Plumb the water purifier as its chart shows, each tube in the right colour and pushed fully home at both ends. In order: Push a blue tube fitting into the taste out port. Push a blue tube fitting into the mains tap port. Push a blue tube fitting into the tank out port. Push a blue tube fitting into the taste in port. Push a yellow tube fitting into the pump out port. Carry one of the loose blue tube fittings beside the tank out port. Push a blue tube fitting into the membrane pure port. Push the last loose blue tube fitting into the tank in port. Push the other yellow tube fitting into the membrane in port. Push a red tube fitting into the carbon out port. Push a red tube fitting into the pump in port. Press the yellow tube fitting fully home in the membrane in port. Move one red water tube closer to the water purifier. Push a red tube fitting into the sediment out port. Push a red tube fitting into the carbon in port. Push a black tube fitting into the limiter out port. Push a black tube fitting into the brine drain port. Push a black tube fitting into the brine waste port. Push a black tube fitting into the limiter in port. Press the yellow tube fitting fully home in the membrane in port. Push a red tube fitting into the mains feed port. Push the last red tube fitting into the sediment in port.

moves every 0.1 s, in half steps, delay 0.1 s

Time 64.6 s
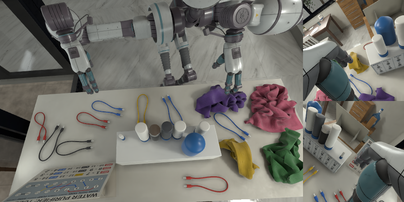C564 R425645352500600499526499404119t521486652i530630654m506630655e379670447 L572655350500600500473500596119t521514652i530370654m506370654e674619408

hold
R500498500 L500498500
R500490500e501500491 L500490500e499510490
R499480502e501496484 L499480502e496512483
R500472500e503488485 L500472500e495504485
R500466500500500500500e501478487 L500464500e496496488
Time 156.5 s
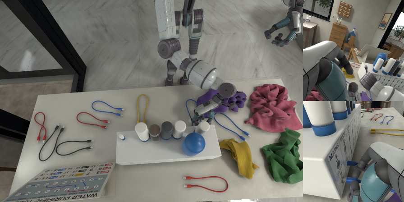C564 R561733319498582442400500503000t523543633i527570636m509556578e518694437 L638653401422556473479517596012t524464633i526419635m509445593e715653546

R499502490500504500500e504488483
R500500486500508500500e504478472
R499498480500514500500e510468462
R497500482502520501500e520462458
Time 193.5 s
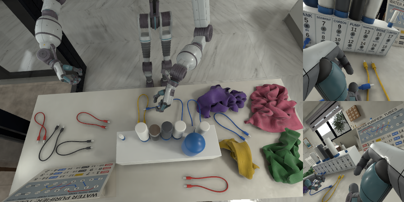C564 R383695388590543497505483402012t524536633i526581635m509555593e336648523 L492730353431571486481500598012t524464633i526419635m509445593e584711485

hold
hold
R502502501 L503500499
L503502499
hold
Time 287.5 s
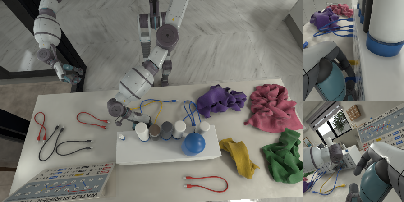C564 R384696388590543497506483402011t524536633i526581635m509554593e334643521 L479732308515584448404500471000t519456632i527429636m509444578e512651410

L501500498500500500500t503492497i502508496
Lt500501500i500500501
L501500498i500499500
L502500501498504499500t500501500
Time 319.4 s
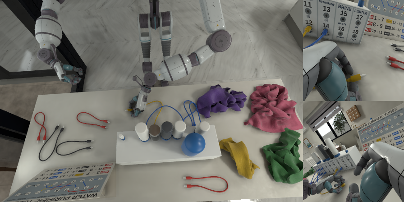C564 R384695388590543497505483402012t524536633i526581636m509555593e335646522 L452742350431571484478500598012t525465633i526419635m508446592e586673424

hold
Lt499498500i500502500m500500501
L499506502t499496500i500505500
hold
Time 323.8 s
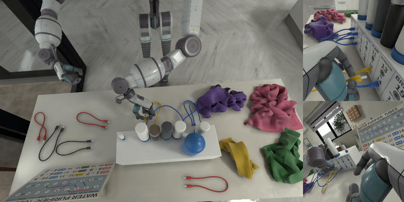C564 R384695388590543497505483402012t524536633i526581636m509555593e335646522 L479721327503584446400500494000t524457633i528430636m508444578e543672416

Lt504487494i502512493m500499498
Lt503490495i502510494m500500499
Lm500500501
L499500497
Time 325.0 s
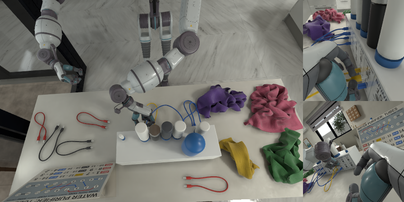C564 R384695388590543497505483402012t524536633i526581636m509555593e335646522 L478721316504586450400499491000t525457633i530430636m508444579e537660409

L498492492516500501500t502490495i500510494e489466484
L497492493518500502500t502489495i502511494e487462482
L499496497513500501500t503487494i503513493e493474488
Lt502484493i503515491m500501501
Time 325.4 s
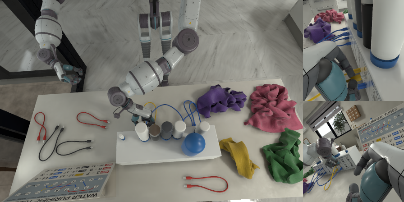C564 R384695388590543497505483402012t524536633i526581636m509555593e335646522 L478719315504591460400500490000t525457633i527430636m508443578e535654406

Lt503482491i504517489
Lt502481490i502520487
Lt503479488i503522485
Lt503483491i504518489m500499499
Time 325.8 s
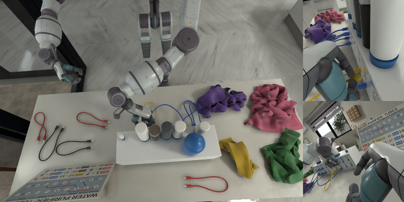C564 R384695388590543497505483402012t524536633i526581636m509555593e335646522 L478719315503592461400500490000t525457633i527430636m508444579e535652405

Lt502487493i503515491
Lt502491496i502511494m500499498
L501500498491500499500m501500500
L500500496478500498500
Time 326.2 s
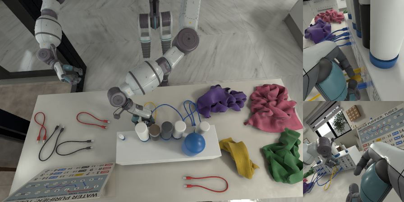C564 R384695388590543497505483402012t524536633i526581636m509555593e335646522 L478719315504591459400500490000t525457633i527430636m509443577e535653405

L502502494475498498500m500501501
L501500491481496497500t502489495i503512493
L501500487488492497500t502487493i503514491
L501500484494486498500t503485492i503516490
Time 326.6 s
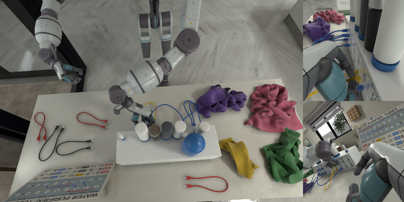C564 R384695388590543497505483402012t524536633i526581636m509555593e335646522 L479719314506585447401500489000t524457633i528430636m509444578e536655406

L501500484498480499500t504483491i503518488
L502500482500478500500t505480490i504520487
L505500482500482500500t506478489i504522485
L507502481500488500500i505522485
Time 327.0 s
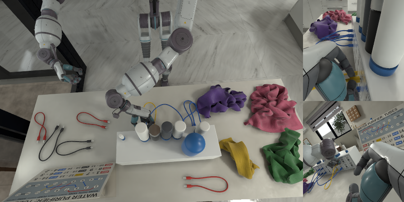C564 R383695388590543497505482402012t524536633i526581636m509555593e335646522 L479719312513584447403500475000t522457633i527429636m509444578e528654407

L510504480t505479488
L511508483
hold
L510504485
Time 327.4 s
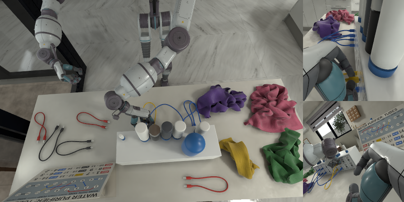C564 R383695389590543497505482402012t524536633i526581636m509555593e335646522 L479719312515584447404500473000t520457632i527429637m509444578e524653407

hold
hold
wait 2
L511502486
L511502486500496500500
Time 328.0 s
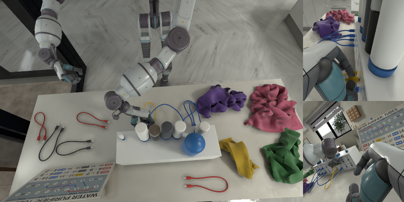C564 R383695388590543497505482402012t524536633i526581636m509555593e335646522 L479719311515584447404500473000t520457632i527429637m509444578e524653407

L512502484
hold
hold
hold
L510502485503494499500
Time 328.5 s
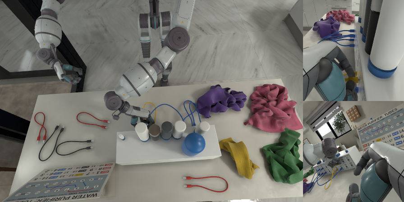C564 R383695388590543497505482402012t524536633i526581636m509555593e335646522 L479719311515583447404500472000t519457632i527429637m509444578e524653407

L510500485503490499500
L511502486500484500500
L513502487500480500500
L513506487502484501500
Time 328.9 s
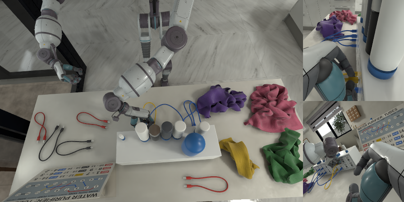C564 R383695388590543497505482402012t524536633i526581636m509555593e335646522 L479718311519583448406500465000t519457632i527429637m509444578e517651408

L511508486503494499500
L511504490500512500500
L510502492500524500500e569516485
L510500492500518500500e553506489
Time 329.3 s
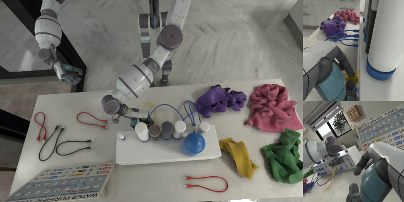C564 R383696388590543497505483402012t524536633i526581636m509555593e335646522 L479719310519584449406500465000t519457632i527430637m509444578e518651408

L510496492e518498495
L507498493502494501500e492492502
L507500493502488501500
hold
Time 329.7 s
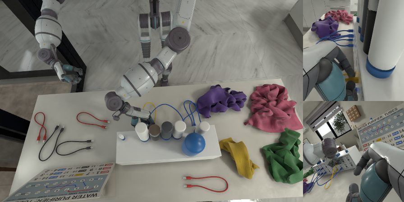C564 R384695388590543497505483402012t524536633i526581636m509555593e335646522 L479719310515584447404500472000t520458632i527430636m509444578e524652407

L509502494
hold
hold
hold
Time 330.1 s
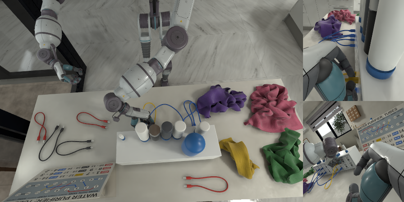C564 R383695388590543497505483402012t524536633i526581636m509555593e335646522 L479719310516584448405500470000t519458632i527430636m509444578e522651407

L505500496500498500500t505483492i503517490
L503500499t502494498i501506497
L503500499500500500500t499500500i499500500
Lt499501500i498499500
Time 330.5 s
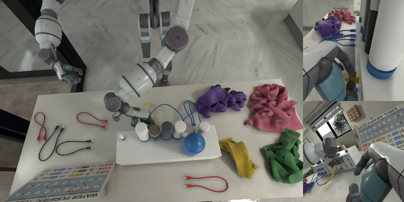C564 R384695388590543497505483402012t524536633i526581636m509555593e335646522 L479719310516584448405500470001t519458633i528430637m509444578e522651407

L501502503498504499500i499498500
L500502507496510500500t501501500
L500504512494516498500t500503500i499496500
L500504514494520498500t502508501i499492499m500501504
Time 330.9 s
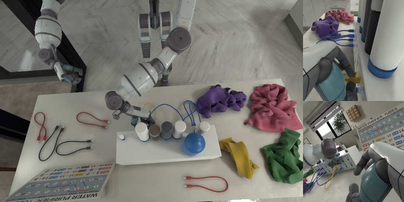C564 R384696388590543497505483402012t524536633i526581636m509555593e335646522 L479719312513582444403500477004t519460633i527427637m509444578e528654407

L499504516493522500500t503506500i499491498m500502508
L499502513493520500500t504502500i500495499m500502509
L498502511496518500500t503498500i500499500m500500509
L499502509496514500500t502497500i500502500m500499506
